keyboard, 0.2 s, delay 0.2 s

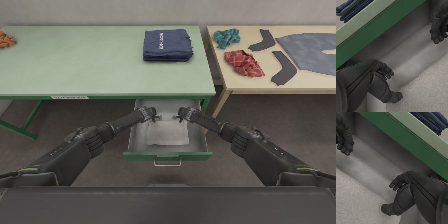R 81 755 436, -14 99 -6, 0 6 100, 44, tips 12 11 104, 18 67 105, 3 68 105, -11 68 103, -23 70 92. L -86 755 437, 14 99 -6, 0 -6 -100, 44, tips 13 -11 104, 17 -68 105, 4 -68 105, -10 -68 102, -23 -70 92. Base. Head 0 57. Camera 1411, 0 84 54, 100 0 0

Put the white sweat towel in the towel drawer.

R> r15 s4 i1 x1 L> r15 s4 i1 x1
